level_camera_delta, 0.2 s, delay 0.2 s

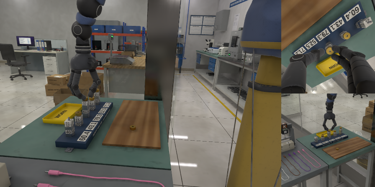R -232 242 720, -1 100 -1, -69 -1 -73, 20, tips 0 -22 176, 15 20 176, -15 21 177. Base. Camera 373, 1 31 95, 100 -3 0

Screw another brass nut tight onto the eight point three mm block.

R499503503501495500509t500496501i500507503m500503501 B500500500
